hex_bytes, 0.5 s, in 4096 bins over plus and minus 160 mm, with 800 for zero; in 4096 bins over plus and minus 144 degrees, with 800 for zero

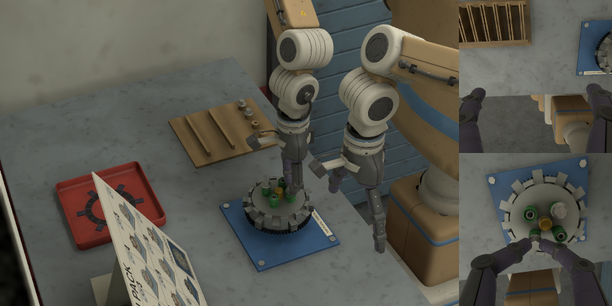R 92 1006 1103, 1 100 1, -20 0 98, 7, tips 0 -12 145, 0 11 146. L 181 879 890, 0 100 0, -39 0 92, 126, tips 0 75 146, 0 -74 147. Base. Camera 1128, -2 64 77, 100 3 0

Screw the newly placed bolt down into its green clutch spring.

800800800800800B73FFF800800800800800800800800800800800800000800800800800800800800800800
